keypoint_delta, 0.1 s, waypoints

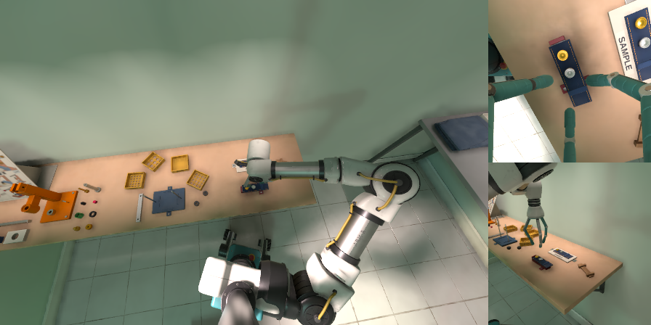R 49 821 294, 0 100 0, 69 0 73, 50, tips 0 -31 200, 27 16 199, -27 16 200. Base. Camera 955, 0 90 43, 100 0 0

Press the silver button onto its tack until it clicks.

R501497501502499503495499496t500501500i500500500m500500499 B500500500
